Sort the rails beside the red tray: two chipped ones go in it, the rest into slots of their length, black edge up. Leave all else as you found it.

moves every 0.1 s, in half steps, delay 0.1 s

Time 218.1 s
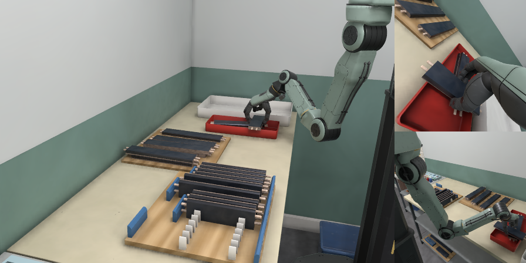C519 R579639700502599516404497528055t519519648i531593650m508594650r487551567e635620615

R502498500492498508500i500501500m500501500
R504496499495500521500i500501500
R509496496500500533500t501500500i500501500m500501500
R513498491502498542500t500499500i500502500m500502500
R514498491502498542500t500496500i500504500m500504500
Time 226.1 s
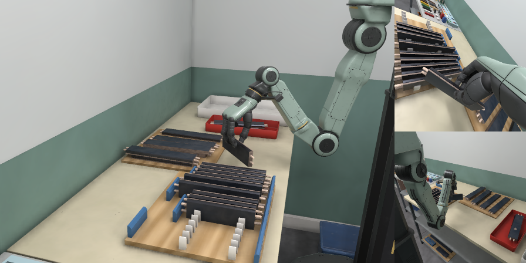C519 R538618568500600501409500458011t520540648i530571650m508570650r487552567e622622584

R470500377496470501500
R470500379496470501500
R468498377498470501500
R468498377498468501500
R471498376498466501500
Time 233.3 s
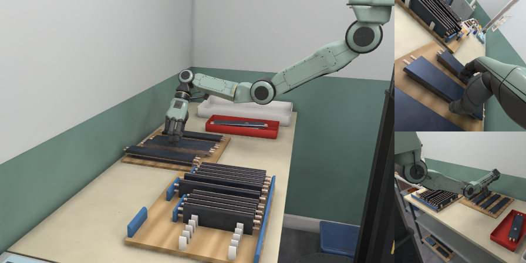C519 R481636622490599502474499404075t519509649i531603650m508603650r487548580e569582618

R499534496t500506500m500495500
R500524500501500502500t500505500i500495500m500495500
R500512500t500504500i500495500m500495500
Rt500504500i500495500m500495500
Rt500504500i500495500m500495500
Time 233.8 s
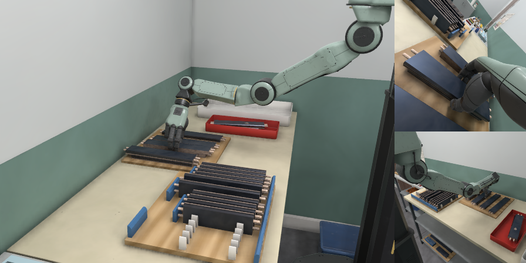C519 R481643621489599503474500404060t519517649i531596650m508595650r487548580e569583617

Rt500499500i500499500m500499500
Rt501506500i500497500m500497499r500500499
Rt501514498i500495499m500494498r500500496
Rt501520498i499492499m500492498
R502498500t501518498r500500496
R500492500t501519497i499490499m499490498r500500497
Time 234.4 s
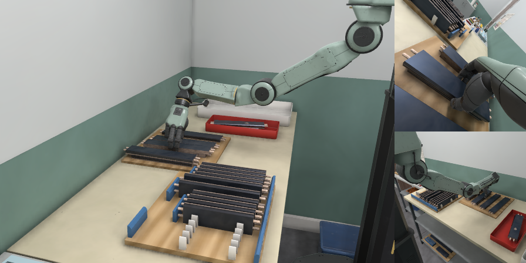C519 R481643621489599503474500404055t519519649i531593650m508593650r487548576e569583617

R500488500r500500497
R505484503500502500500r500500497
R514486510500506500500m500490498r500501497
R531486524500514500500
R547488534500522500500r500501497
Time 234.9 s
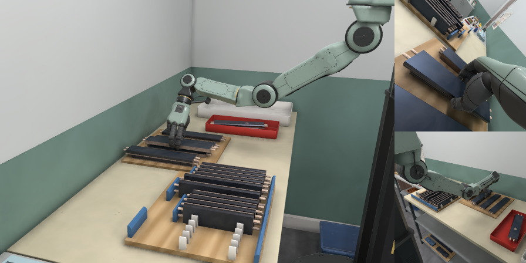C519 R483640623489599503470500405055t519519649i531593650m508593650r487549571e571585617

R561492544498528500500
R568496551498532500500
R575496557500536498500r500501498
R585496564500542498500
R595494568500546500500
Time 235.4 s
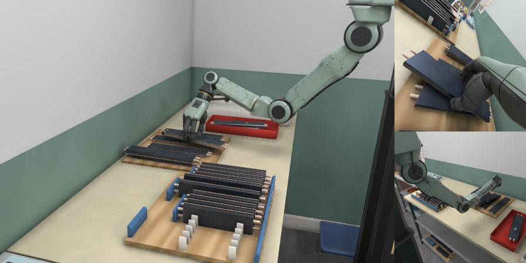C519 R502638637491599506442499418055t520519649i531593650m508593650r487550568e589601618

R598492571500546500500
R599492576500546498500
R599492576500548498500
R599492576500548498500
R599490576500548498500
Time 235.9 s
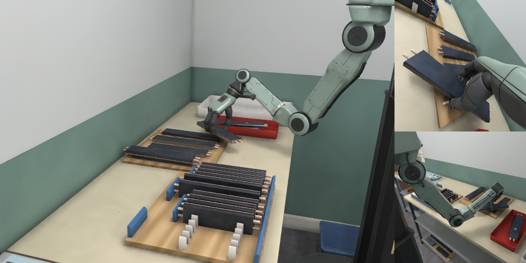C519 R530636657493599509412498452055t520519649i531592650m508593650r487551567e612614617

R599488576500548498500
R599488576500548498500
R598490577500546498500
R598492577501546496500
R593492574501546496500
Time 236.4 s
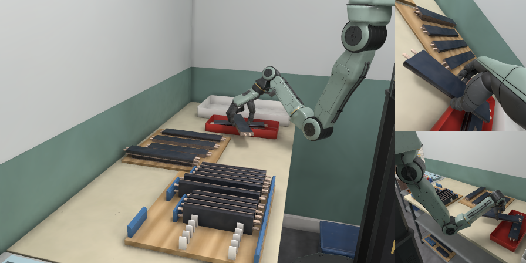C519 R558634678498599510400498497055t520519649i531592650m508593650r487551567e627619615

R579496563500540498500
R564502551502530499500
R543510535503520497500
R524516520500512498500
R508520510500506498500
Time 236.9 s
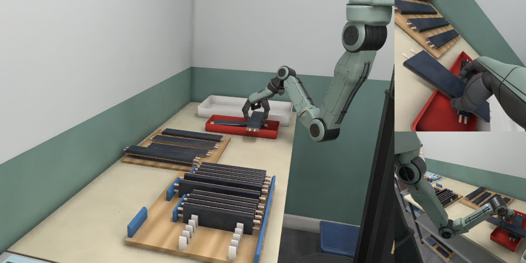C519 R575634691502599510403499525055t520519649i531592650m508593650r487551567e634620614

R501522502
R498516500
R500508500
R500504500
hold
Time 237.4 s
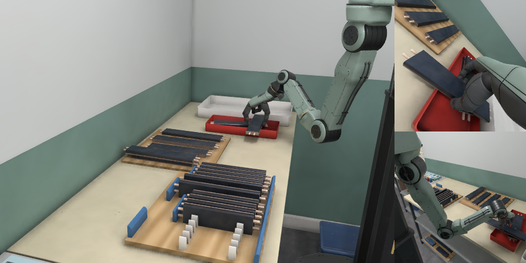C519 R576639692503599510404500528055t520519649i531592650m508592650r487551567e635621612

hold
R500500498t500512498i500494499m500494498r500501500
Rt500503500i500499500m500498500r500501500
R502498499499500504500t500499500i500501500m500501500r500499500
R502496499497500512500r500499500
R506494499498500524500i500501500m500501500
R511494498502500535500t500499500i500501500m500501500
